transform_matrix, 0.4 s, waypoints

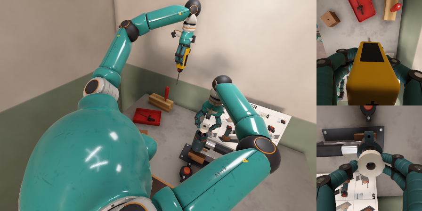R 478 75 246, -1 0 -100, -63 78 1, 37, tips 0 -26 145, 12 27 146, -12 28 146. L 466 360 464, -1 1 -100, 83 55 0, 36, tips 0 28 145, 12 -25 146, -12 -25 146. Base. Camera 26 -300 754, 35 71 -61, 92 -38 8
right matrix: -0.777 -0.630 -0.011 0.478 -0.630 0.777 0.002 0.075 0.007 0.009 -1.000 0.246; gripper: 0.037; thumb: 0.000 -0.026 0.145; index: 0.012 0.027 0.146; middle: -0.012 0.028 0.146
left matrix: -0.551 0.835 -0.009 0.466 0.834 0.551 0.009 0.360 0.013 -0.002 -1.000 0.464; gripper: 0.036; thumb: 0.000 0.028 0.145; index: 0.012 -0.025 0.146; middle: -0.012 -0.025 0.146
base: 0.000 0.000 0.000

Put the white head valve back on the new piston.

right matrix: -0.777 -0.630 -0.008 0.478 -0.630 0.777 0.010 0.073 0.000 0.013 -1.000 0.227; gripper: 0.022; thumb: 0.000 -0.003 0.136; index: 0.012 0.009 0.141; middle: -0.012 0.009 0.141
left matrix: -0.551 0.834 -0.009 0.466 0.834 0.551 0.010 0.359 0.013 -0.002 -1.000 0.465; gripper: 0.021; thumb: 0.000 0.004 0.136; index: 0.012 -0.006 0.139; middle: -0.012 -0.007 0.141
